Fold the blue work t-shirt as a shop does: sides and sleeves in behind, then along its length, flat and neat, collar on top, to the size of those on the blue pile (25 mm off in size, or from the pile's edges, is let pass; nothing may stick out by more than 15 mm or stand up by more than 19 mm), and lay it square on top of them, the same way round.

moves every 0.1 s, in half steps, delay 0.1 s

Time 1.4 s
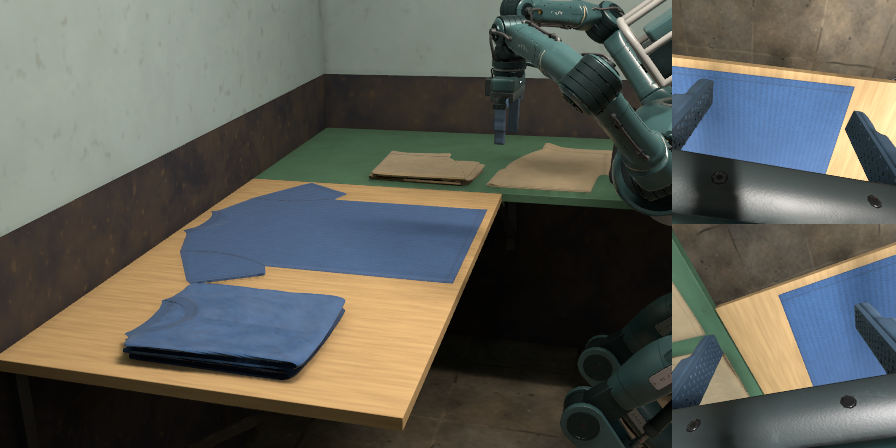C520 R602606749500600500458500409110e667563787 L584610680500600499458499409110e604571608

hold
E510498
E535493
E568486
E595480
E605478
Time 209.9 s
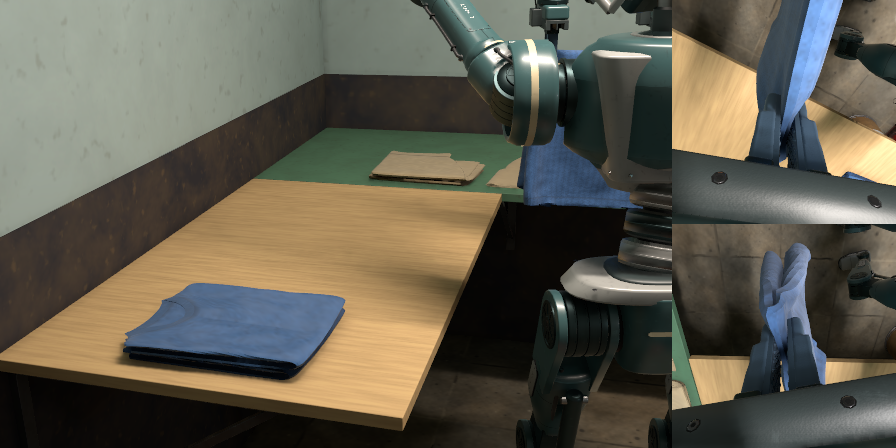C520 R663577692500600500493500400008e728542658 L610577695500600500493500400007e542528662

hold
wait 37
B500501501
B499503507
B499506515
B499509524
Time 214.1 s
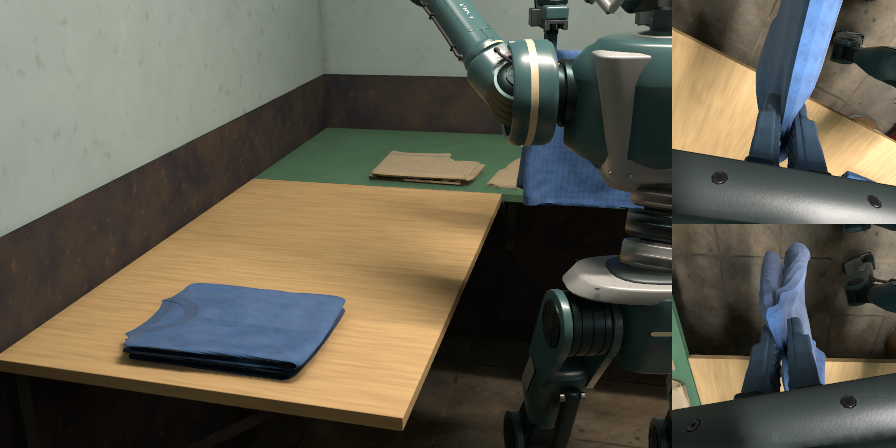C520 R661578692500600500494500400008e726542660 L608577695500600500495500400007e539528660

B499511531
B498514539
B497516546
B497519552
B497521558
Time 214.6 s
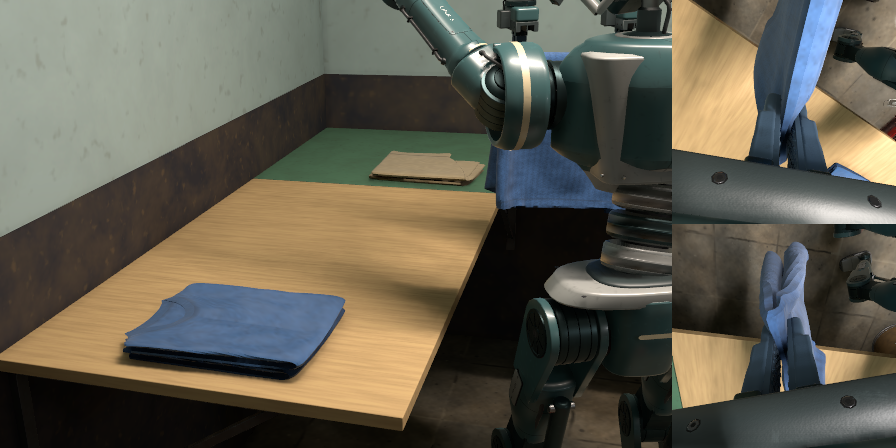C520 R639577695500600500508500400008e706542673 L587577690500600500509500400007e522528645

B496523563
B495525568
R499498498 B495526573
R499498498 B495527577
B495528580
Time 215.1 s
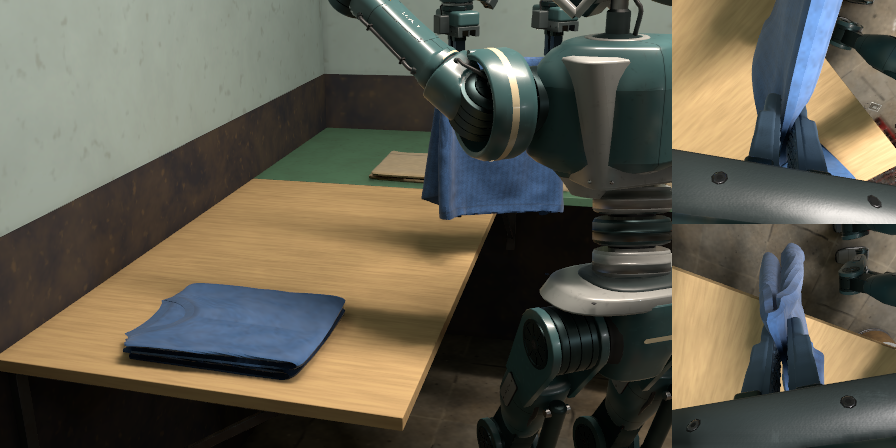C520 R600577692500600500533499405008e669542688 L550577674500600501533500406007e498528613

B495530581
B495530583
B494530584
B494530584
B494530583
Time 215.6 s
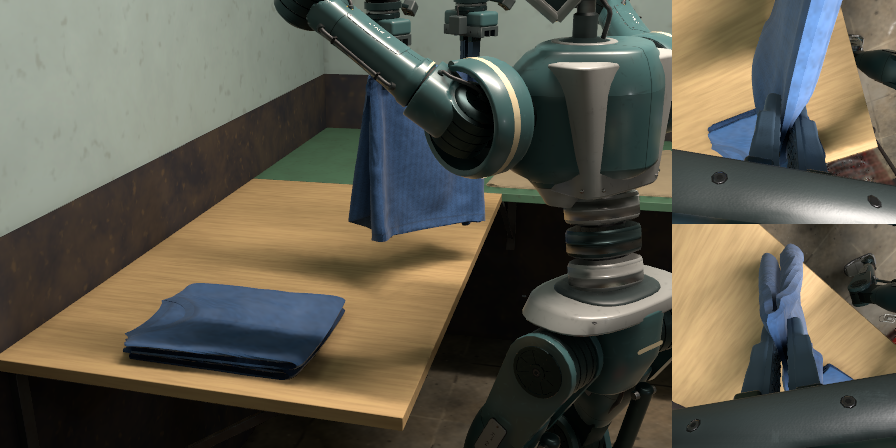C520 R558577677500600500558499418008e631542692 L515577647500600501558500419007e484528578

B494529582
B495528580
L502500500498500502500 B495527576
B495526572
B496525568
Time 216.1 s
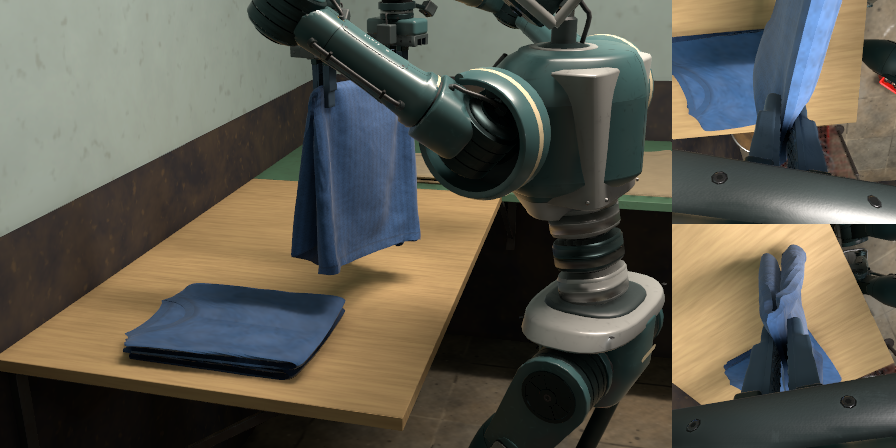C520 R518577646501600500581499441008e577542682 L487577603500600500581500442007e480528524

L500498498 B497523564
B497521559
B497519552
B497516545
B498514538
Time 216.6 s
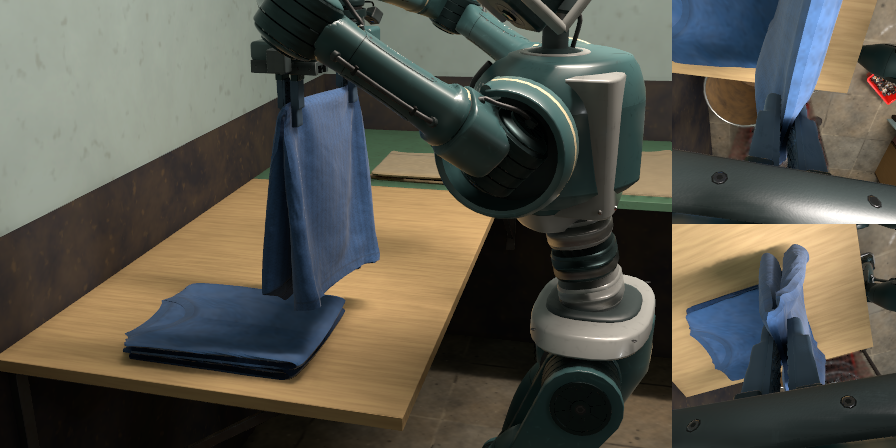C520 R497577618501600500592500461008e548542668 L476577569499600500592500461007e486528492

B498511532
B499509524
B499506516
B500503508
hold
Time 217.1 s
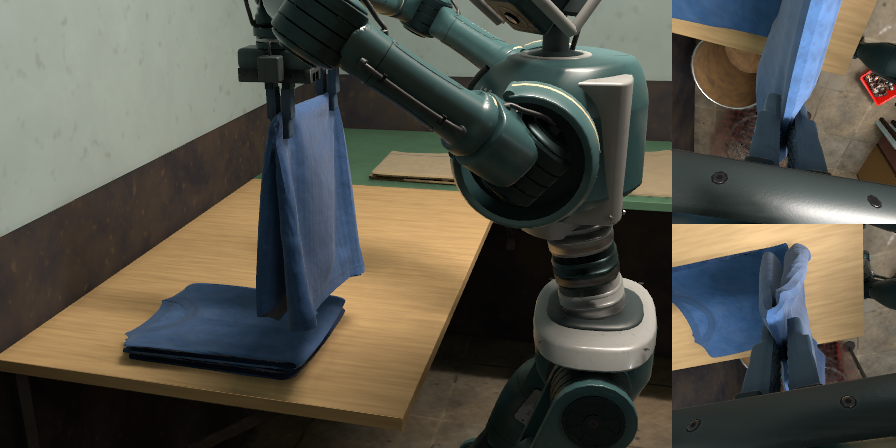C520 R490577605500600500595500469008e539542661 L474577555499600500595500470007e490528481

hold
hold
hold
hold
L500500500
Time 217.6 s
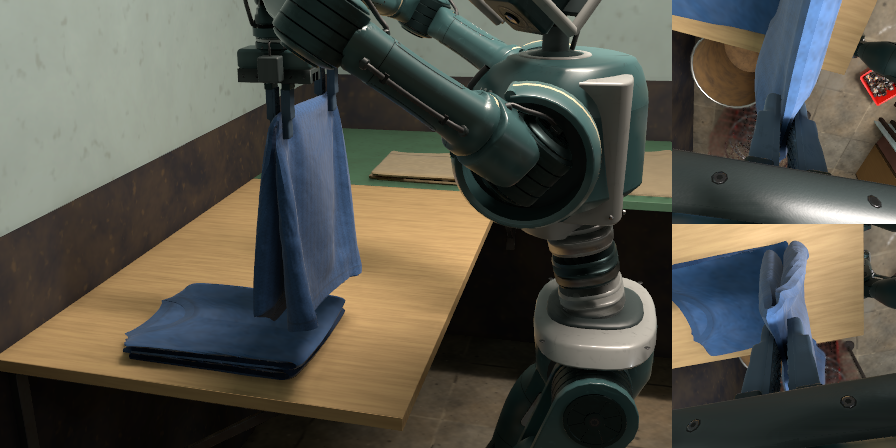C520 R490577605500600500595500470008e538542661 L474577554499600500595500470007e490528481

hold
E499500
E484497
E455491
E421483
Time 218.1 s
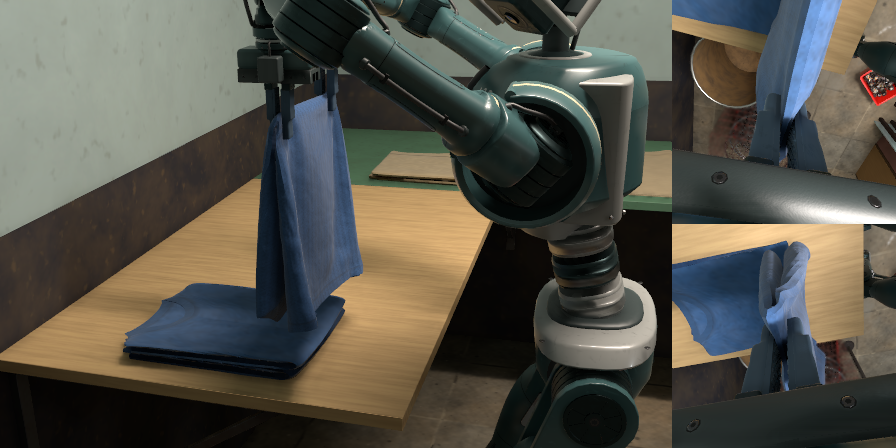C520 R490577605500600500595500470008e538542661 L474577554499600500595500470007e490528481

E395478
E385476
E395478
E424484
hold
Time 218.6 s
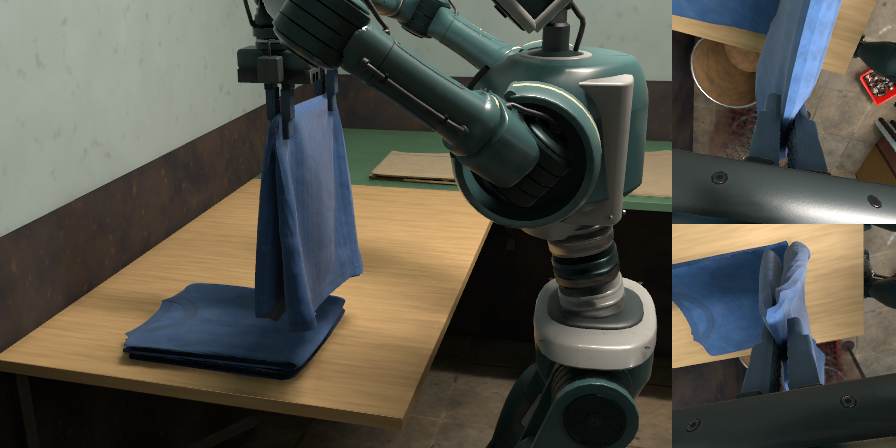C520 R490577605500600500595500470008e538542661 L474577554499600500595500470007e490528481

hold
hold
hold
hold
hold
hold
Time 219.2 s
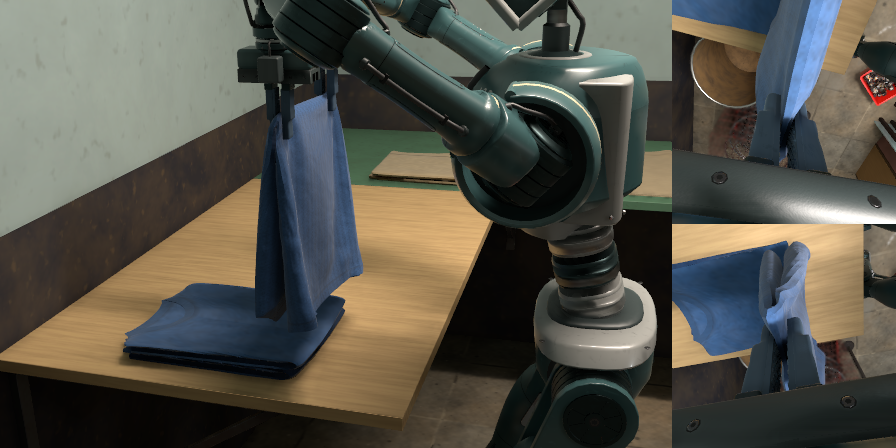C520 R490577605500600500595500470008e538542661 L474577554499600500595500470007e490528481

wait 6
R496500501 L496500501
R490500503501500502500 L490500503501500502500
R487500506501500504500 L487500504501500504500
R485500507502500506500 L485498505502500506500
R482500508502500506500 L482498508502500506500
R480500508502500506500 L480500508502500506500
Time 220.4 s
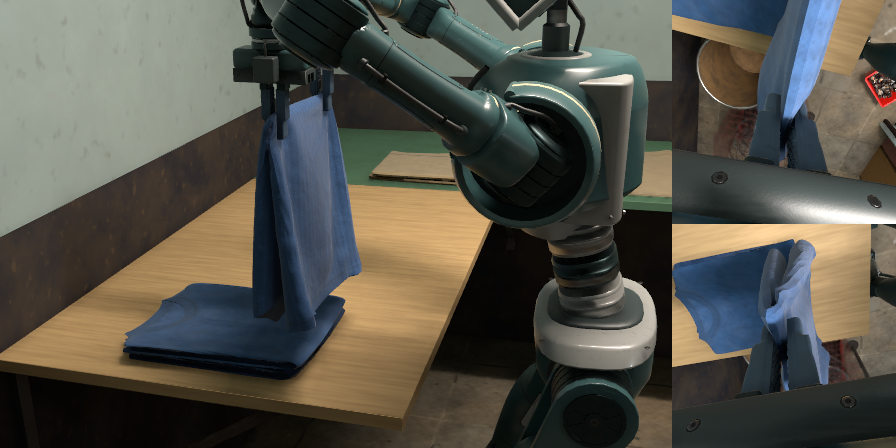C520 R487577606497600501595503469008e538542660 L471577555496600501595504470007e490528482

R476498510502500506500 L475500508502500506500
R474498510502500508500 L473500508502500508500
R472500511505500509500 L469500510502500508500
R469500514505500509500 L468500512503498510500
R465500515503500510500 L464500513503498510500
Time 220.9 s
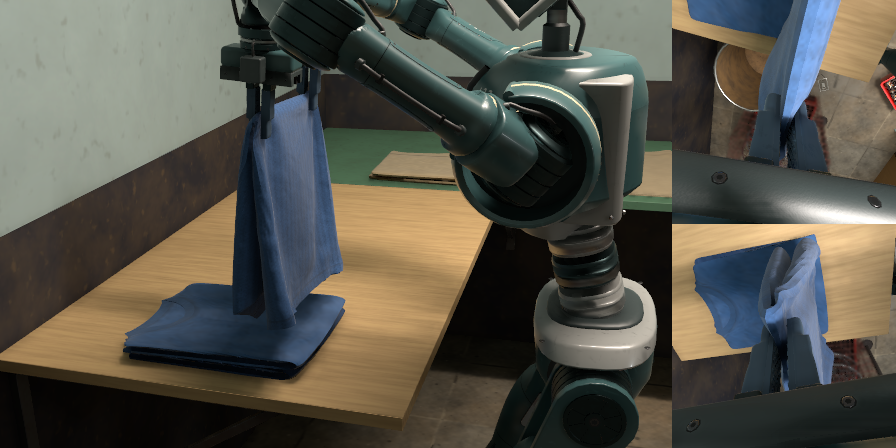C520 R480577609491600503595510470008e536543659 L464577558491600503595510470007e489529484

R462500514503500510500 L462500514503500510500
R460498514504500511500 L458500513504500511500
R457498516504500513500e498496494 L456500514504500513500e499498511
R455498518504500513500e498494494 L453500517504500513500e498498513
R453498519504500513500 L451498517504500513500e496502514
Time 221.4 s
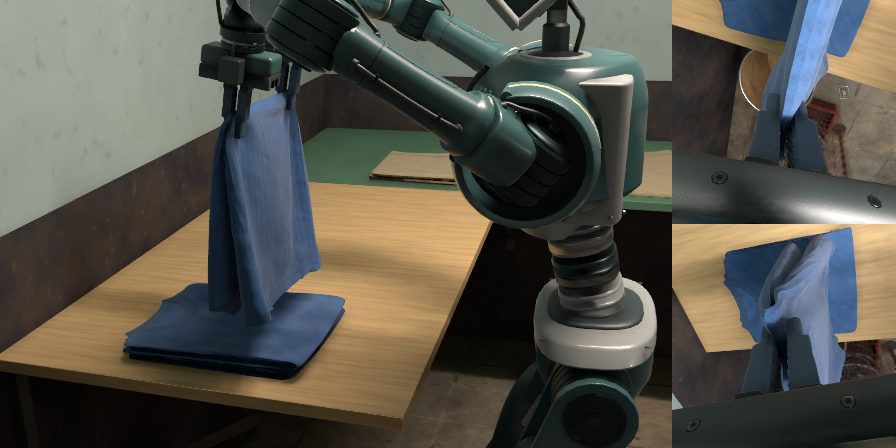C520 R469577613481598506593520470008e535542658 L453578562481598506593520470007e488529488

R452498519505500515500 L451500517504502513500e494506514
R450500520507500515500 L448500516505500515500e494506514
R451498517507502515500 L450500515505500515500e494506514
R451498517505502515500 L451500517505500515500e494508514
R451498517505500515500 L448500516504500513500e495508516
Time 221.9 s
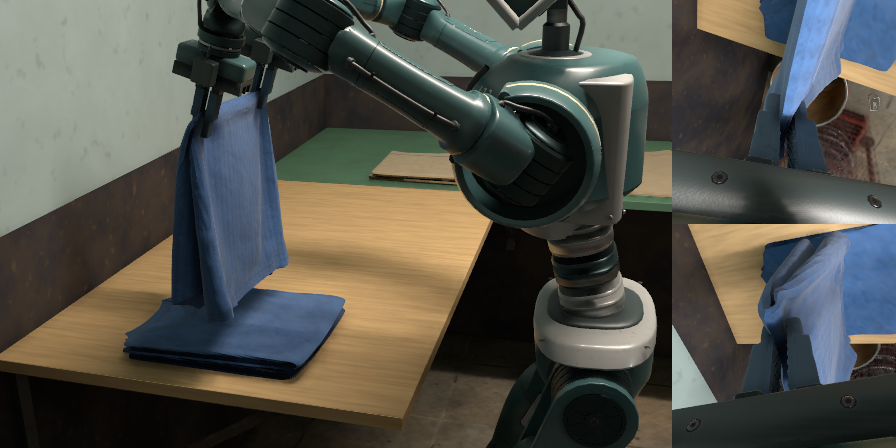C520 R457577617470595510590532470008e533543656 L441578567470595510590532470007e486530491

R451498517504500513500 L448500516504500513500
R451498517504500513500 L450500515505500515500
R451498517504500513500 L450500515505500515500
R451500517505500515500 L448500516504500513500
R451500517507500515500 L448502516504500513500
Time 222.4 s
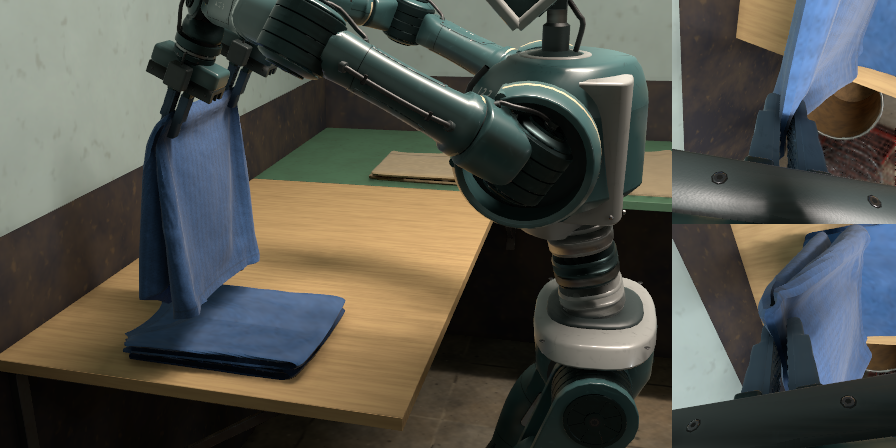C520 R442577622457589514585545472008e529545653 L426578572457589514585545471007e484534497

R451500517506500513500 L450502515505500515500
R451500517504500513500 L450502514505500515500e495508518
R451502517504500513500 L450504514504500513500e496510520
R453502517504500513500 L452502515504500513500e494514521
R455502516504500513500 L454502514504500513500e494516521
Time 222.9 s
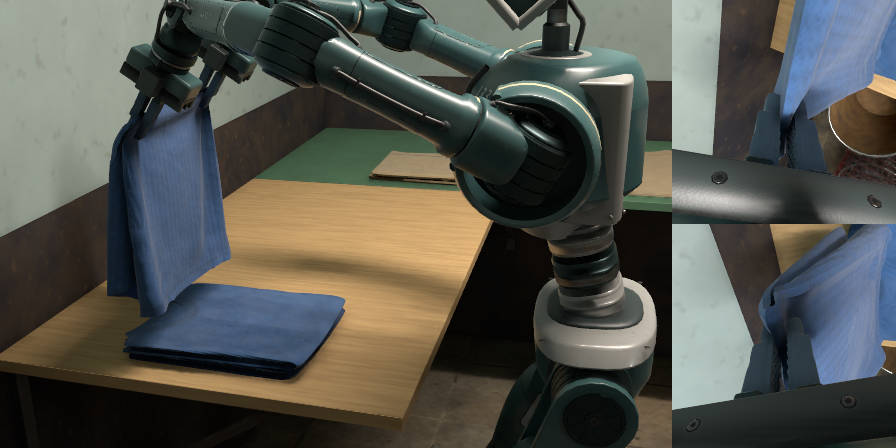C520 R430577626448584517579555474008e526547650 L414579576448584517579555473007e482537502

R457502516504500513500 L454502514504498513500e498514520
R459502515504500513500 L458504513504498513500
R460502514504502511500 L462504512504500511500
R464502513503500510500 L464502511503500510500
R468502512505500509500 L465502509503500510500
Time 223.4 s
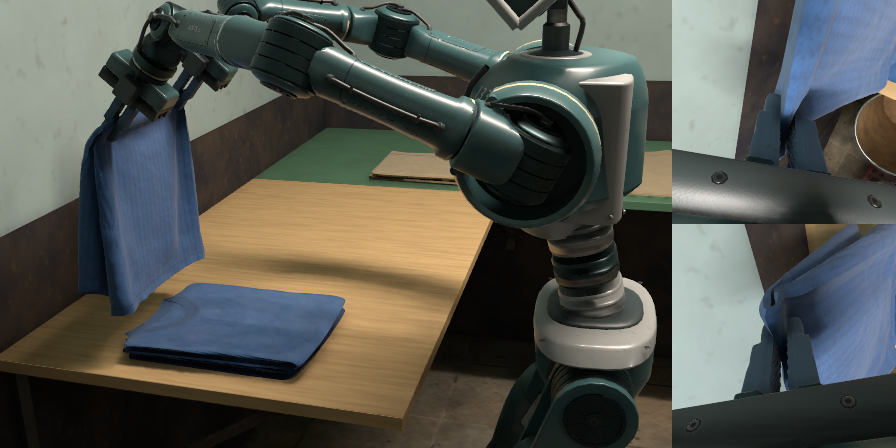C520 R418579630439576520572564476008e521551645 L401580580439576520572565475007e480542509

R472500511503500510500 L469502510503500510500
R474502510503500510500 L473502508503500510500
R476502510502500508500 L475502506502500508500
R480502508502502506500 L479502507502500508500
R481500506502500506500 L481502506
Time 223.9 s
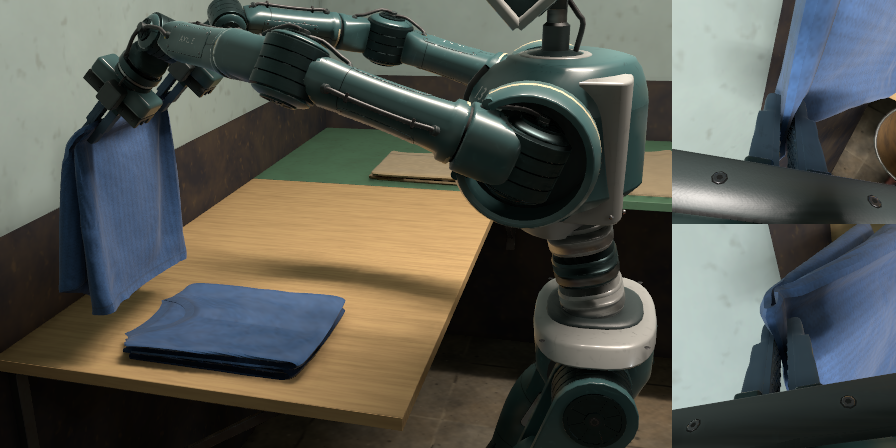C520 R410579633433571522568570477008e519553642 L394581583433571522567570477007e480546513

R485500507502500506500 L482500503502498506500
R487500506 L487500504
R491500505501500504500 L490500501501500504500
R494500502 L494500500
hold
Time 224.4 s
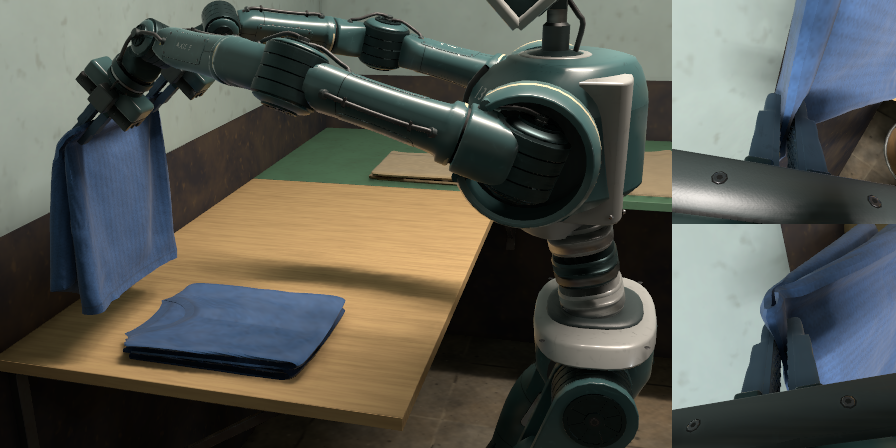C520 R407580634431569522565573478008e517554641 L390581584431568523565573478007e479548516

hold
hold
hold
hold
hold
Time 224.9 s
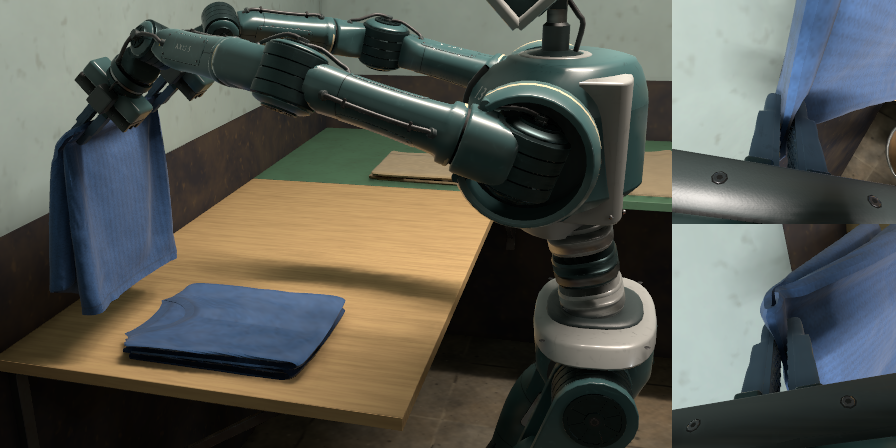C520 R407580634431569522565573478008e517554640 L390581584431568523565573478007e479548516

hold
hold
hold
hold
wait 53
R501504502e500494500 L500504500
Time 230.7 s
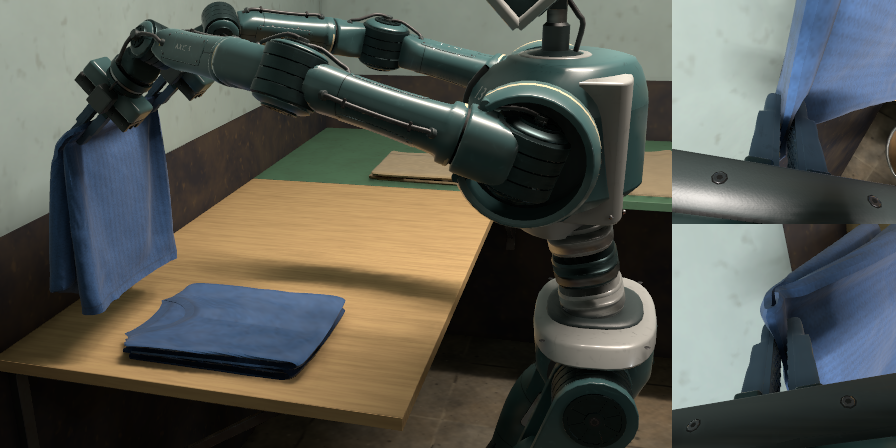C520 R407580634431569522565573478008e517554640 L390581584431568523565573478007e480548516

R503508501 L500508500
R502514499 L500514500
R504520499502502499500 L502518499
R506526500 L506524498
R510528499 L508528498e498496488
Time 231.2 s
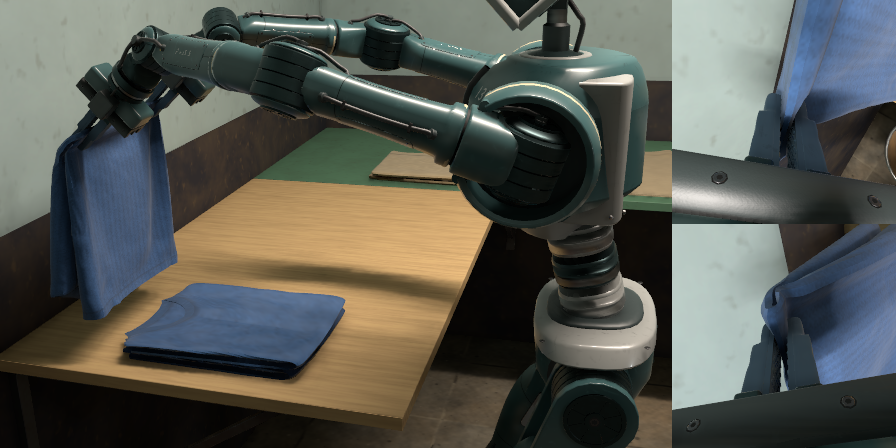C520 R407583634431568523565573478008e518554641 L390584584431568523565573478007e479549515

R512532498 L511530496
R515534495501500502500 L513532496
R521534493 L517534493
R525534492 L523534493
R531528490 L529528491
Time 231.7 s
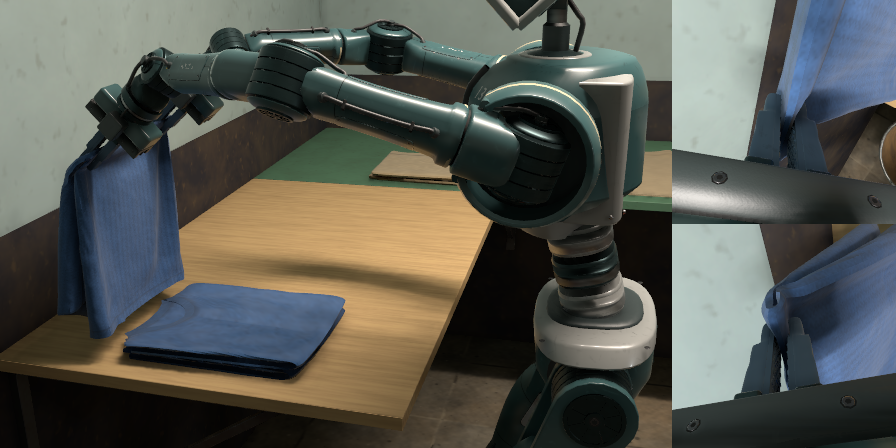C520 R411592632431568524564573478008e521558648 L394594583431568523565573478007e478549509

R534522489 L534522489
R538514488e520492525 L538516486
R540508487 L540510486
R541504485 L540506486e499496465
R542506487 L538504486e500496466
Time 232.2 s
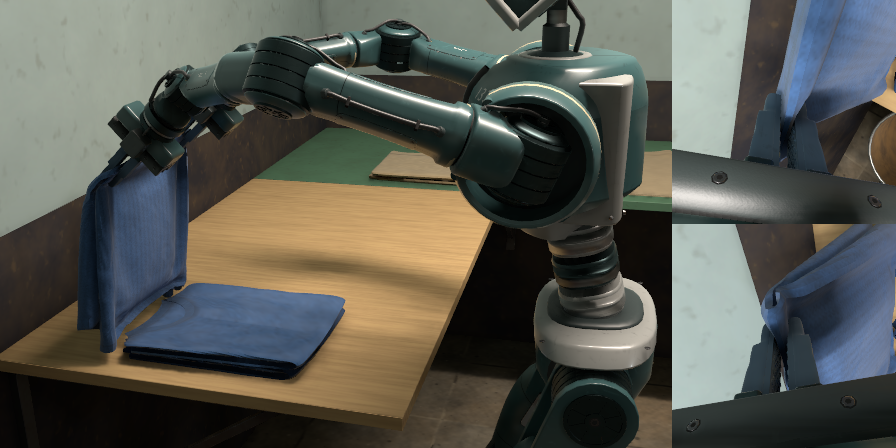C520 R420597630430568524564574479008e525557654 L403599580431568523565573478007e478546503

R540508487 L538508488
R540512487 L538510488501500502500e501500470
R538516486 L538516486e496514468
R536520487 L536520487e493524471
R534524487501500502500 L534522487e492528473
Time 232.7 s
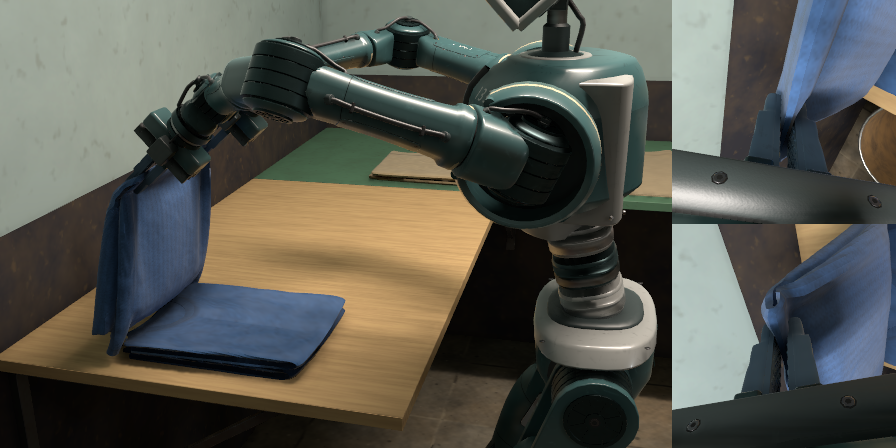C520 R432600626430568524564574479008e530557660 L414602576430568524564573478007e478548493

R534526489 L532524490501498502500e492532475
R532526490 L531526490e493534477
R532526490501500502500 L531528490501500502500e493536479
R531526490 L530528489e493544477
R532528490501500502500 L530528489499500503500e492560475
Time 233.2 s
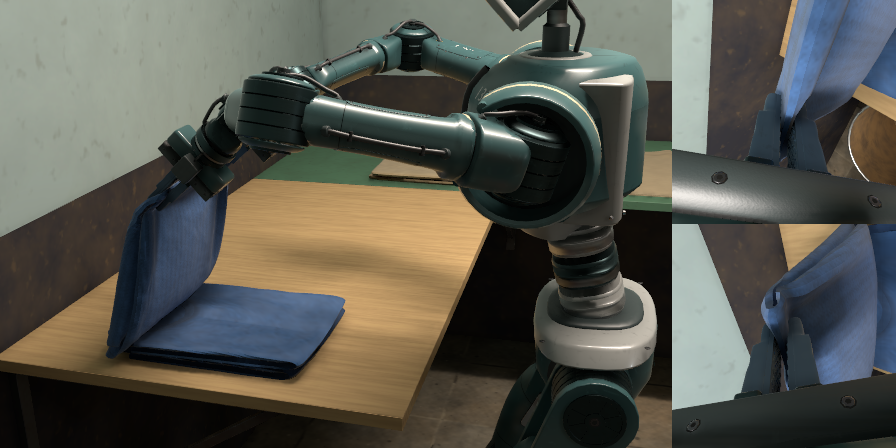C520 R441607623429567524563575479008e533559663 L423608573430567524563574479007e476558487

R531528490 L530528489499500504500e494566475
R531530490501500502500 L528530489e497564478
R528528489501500504500 L529528491501500504500e499560484
R528530489e501508502 L528530489e502556485
R529530491503500501500e501514504 L528530489501498502500e503554489
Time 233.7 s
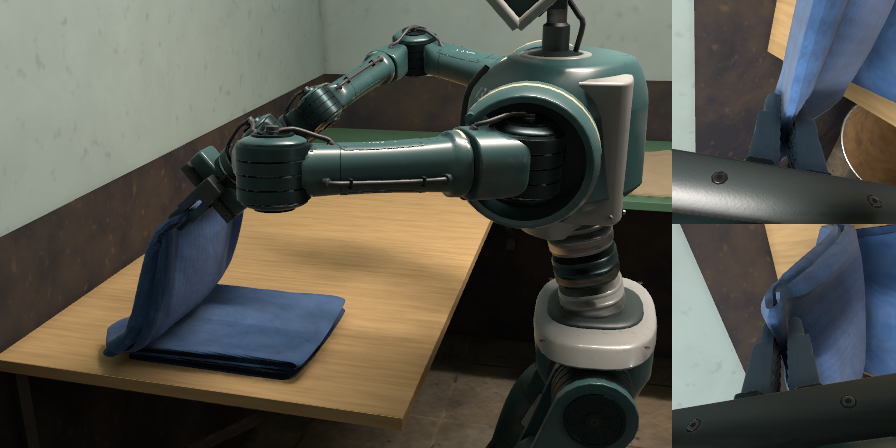C520 R449614620428565524561576479008e535562665 L431616570428565524561576479007e475574481

R529530491503500503500e501518504 L526530490501498504500e506556486
R529530491 L526530490e508550485
R529530491501500502500 L528532489501500502500e509546489
R529530491501500504500 L529530491501500504500e512550490
R529530491 L527530492e513552490
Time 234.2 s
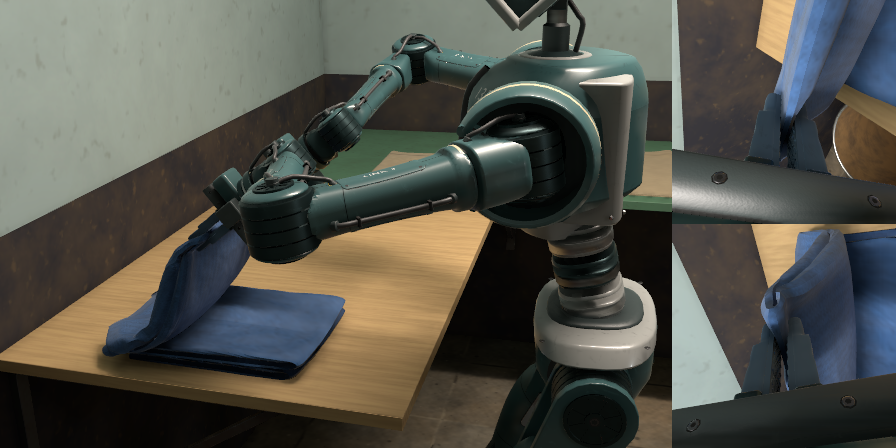C520 R456623617426563525560578481008e535567666 L439624568427563525560577480007e477588478

R529530491501500504500 L526530490499500504500e515548487
R529530491501502504500 L528530489499500504500e515546489
R528530489501502504500 L529530491502500506500e518546490
R528530489501500504500 L527532492e520544490
R529530491501500504500 L527532492501500504500e520542490
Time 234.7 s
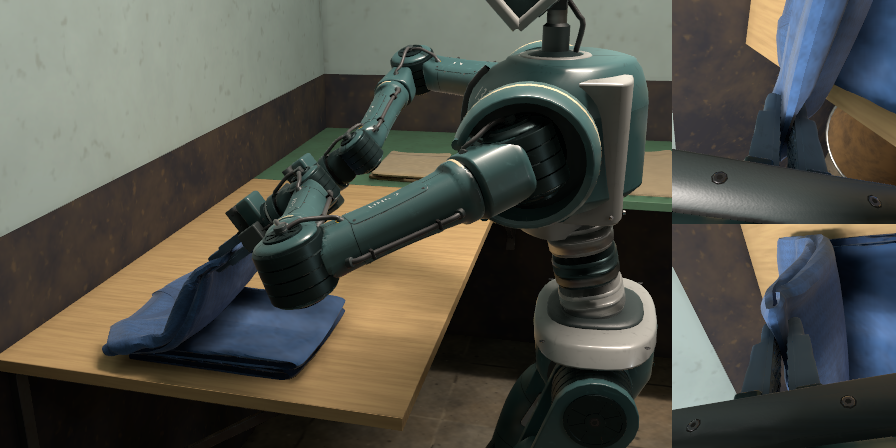C520 R463630615425560526557580481008e535571666 L445631565424560525557580481007e481598476

R527532492501500504500 L527530492501500504500e522542491
R527532492501500504500 L527532492502500506500e522540491
R527530492501500504500 L526532490e524540490
R527532492501500504500 L526532490501500504500e526540490
R525532492502500506500 L525530492502500506500e529538491
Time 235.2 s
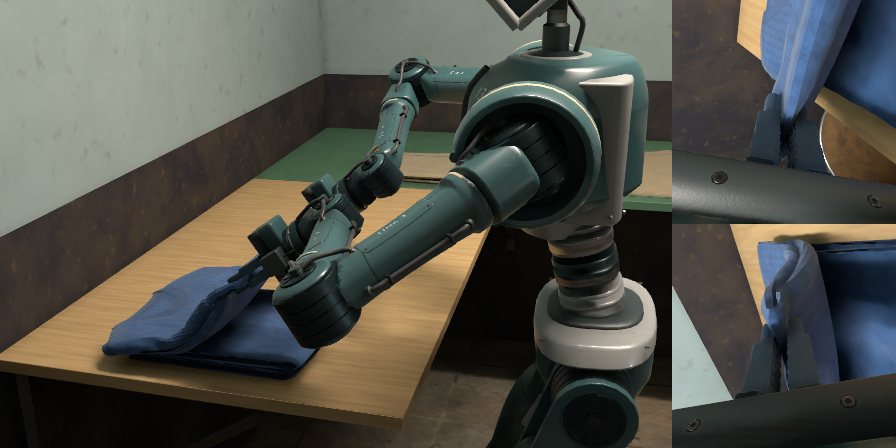C520 R471639612422557527554582482008e534579665 L453640563422557526554582482007e488611473

R525532492502500506500 L525532492500500506500e529538491
R525532492502500506500 L525534492500500506500e531538490
R525534492504500505500 L524534490502500506500e534536489
R525532492502500506500 L525532492502500506500e536536489
R525534492502500506500 L522534491502500506500e538536488
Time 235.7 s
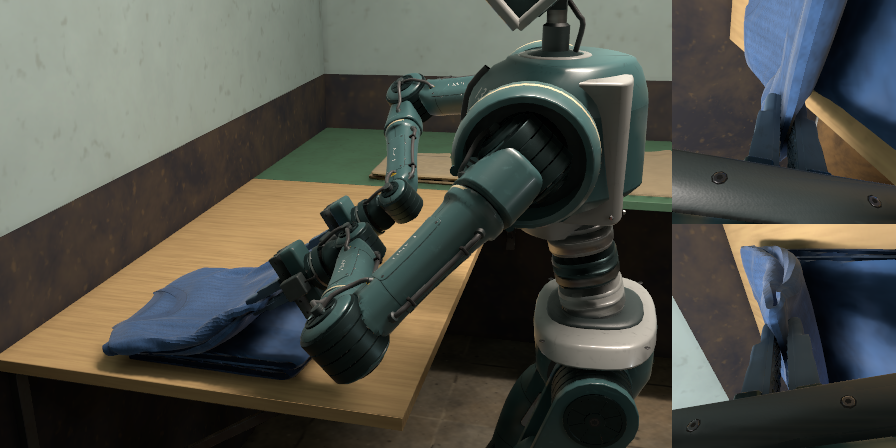C520 R478648610419552527550585484008e533587663 L460649561420553527550585483007e497621470

R523534493502500506500 L523534493502500506500e539534490
R523532493502500506500 L523532493502500506500e541532489
R521530493502502506500 L521530493502500508500e541532489
R519528494502500506500e507540489 L518528492502500508500e541530489
R515524495504500505500e518544497 L517526495502500506500e539526492
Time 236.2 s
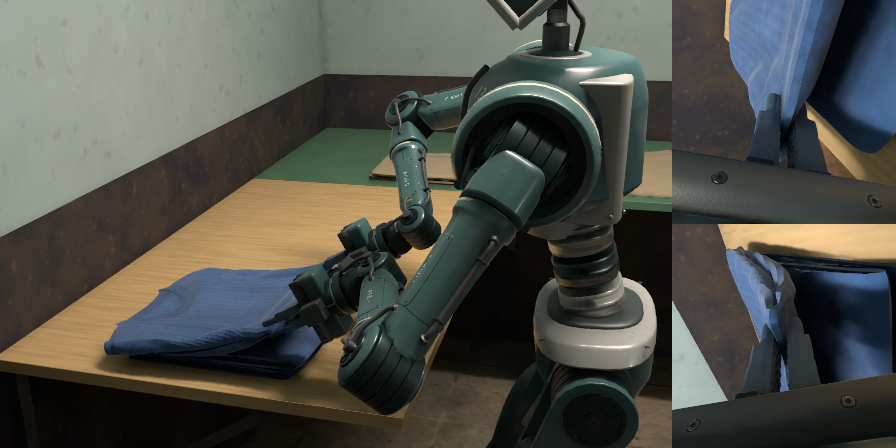C520 R484657608417548528545588485008e533596660 L466658559417548528545588485007e508630467

R514520498504500505500e518540498 L513522496502500506500e536520493
R512518498501500504500e516532497 L511518496e530516495
R508514498e515524500 L510512497501500504500e524514497
R506510498501500502500e513520500 L506508498e518510497
L503506497e510504497
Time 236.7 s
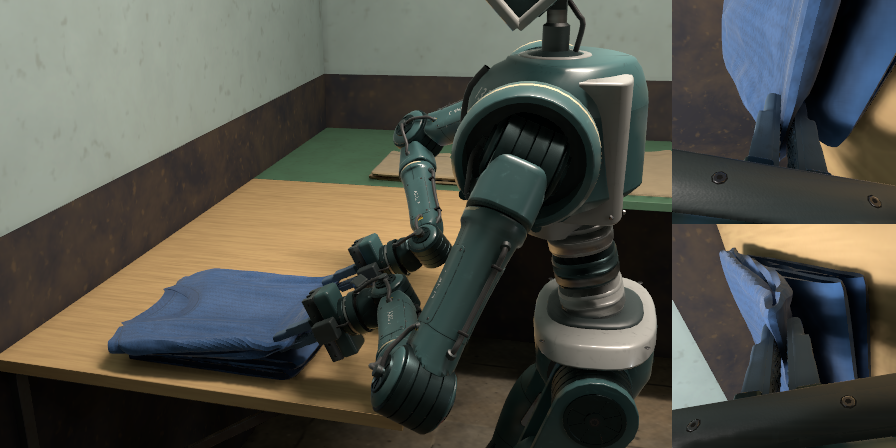C520 R487662607415545529542590486008e537604660 L469662558415544529542590486007e515634466

Le504502499
hold
L500500500
hold
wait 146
R500500500501500502506 L500502500
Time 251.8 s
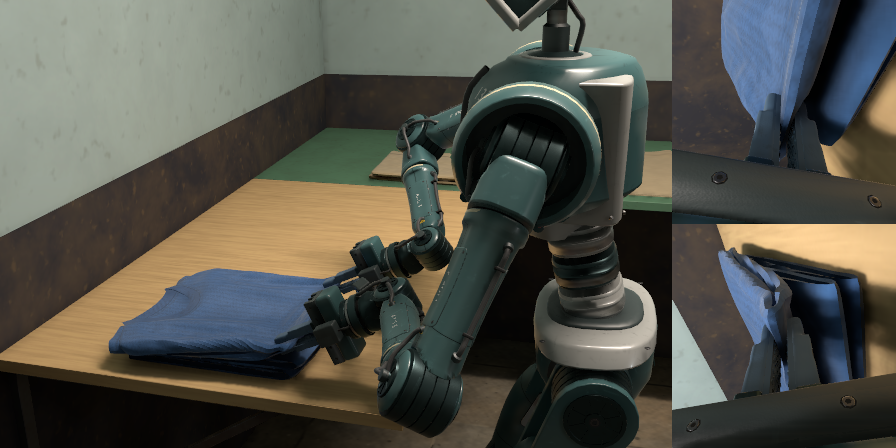C520 R487662607415544529542590486008e538605660 L469663558415544529542590486007e515634466

R498498501499500503513 Le515506500
R497496503 L500504500
R496496501500500500508 L502504499e518510498
R496496501 Le519510500
R498496501500500500506 L502502499
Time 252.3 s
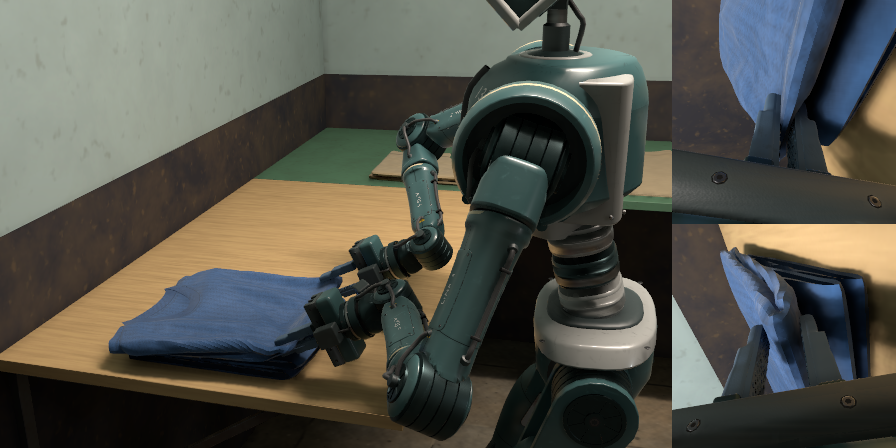C520 R487661607415543529541590486027e538604660 L469664557415544528542590486007e519636466

R498496501 L500504500e516508499
R498498501 L500504500e519510500
R502498499
R508498498501500502500
R515500495
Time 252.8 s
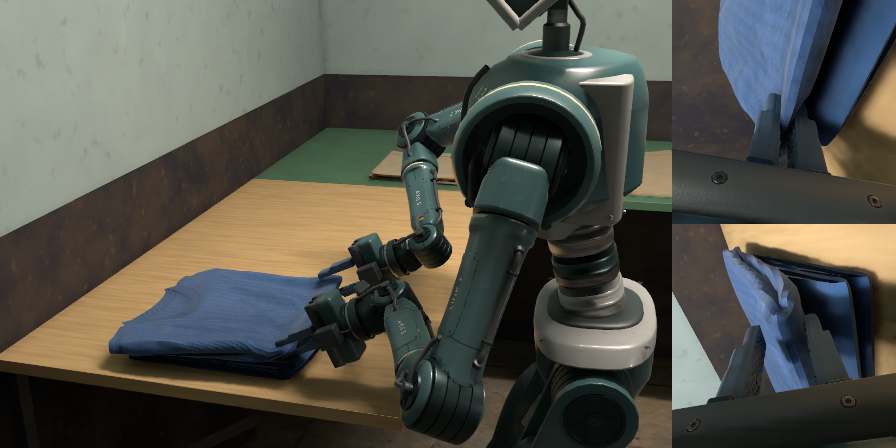C520 R487661607414543529541590486033e538604660 L469664557415544528542590486007e522638466

R520498492501500502503e512520498
R523496493501500504500e517524501
R523496493501500504503e519524500
R523496493502498506500e517520501
R525494492502496506503e518516503
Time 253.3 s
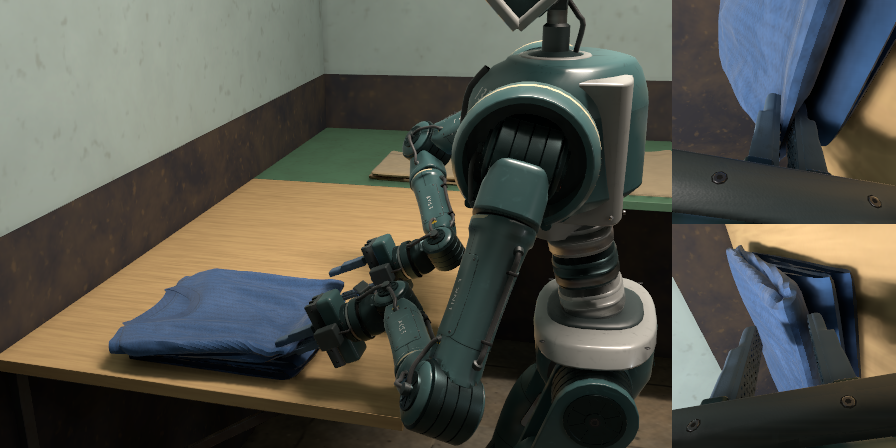C520 R493660605413540529538592487039e542610660 L469664557415544528542590486007e522638466

R525492494502494506500e518512505
R524490495502494506503e521512508
R522490497502494506500e521510508
R520490498502496506500e522510510
R516492499501496504500e521508508
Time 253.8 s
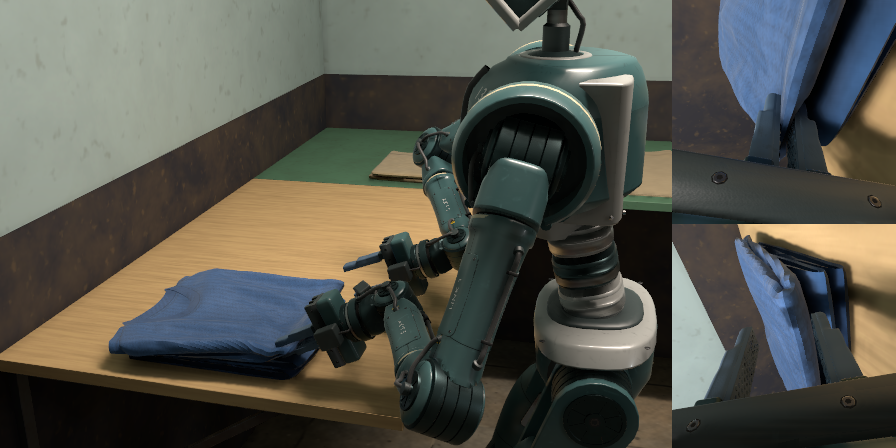C520 R499657604410535525533594490045e547613662 L469664557415544528542590486007e522638466

R511494501e519506507
R504496501
hold
hold
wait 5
R500500500504496501500e508502504
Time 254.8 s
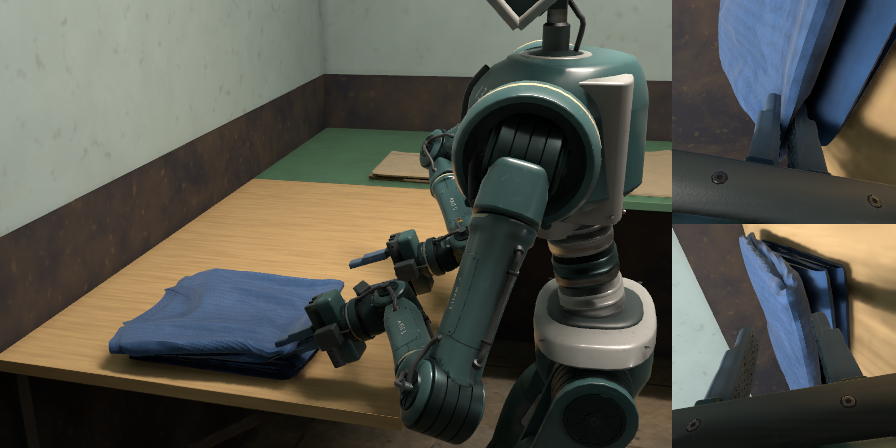C520 R501656604409534524533594491045e550613663 L469664557415544528542590486007e522638466

R503498501509494501500e513502507
R503496503515490500500e520502511
R505496503519488500503e525502513
R507496502523484499500e528500516
R508494504525482500500e529494518
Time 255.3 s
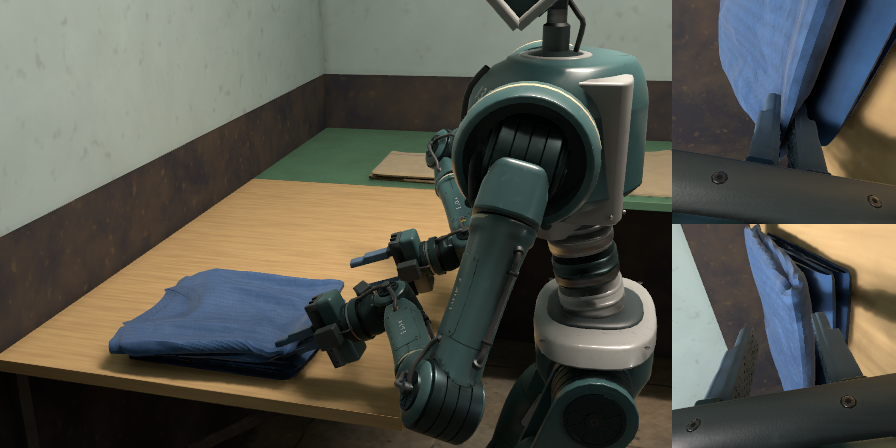C520 R502656604407532521533594503047e554614665 L469664557415544528542590486007e522638466

R508492504529480499500
R508492504532478501500e519484519
R506492505532478501500
R508494506532478501504e521480521
R506494506532478501500e526480521
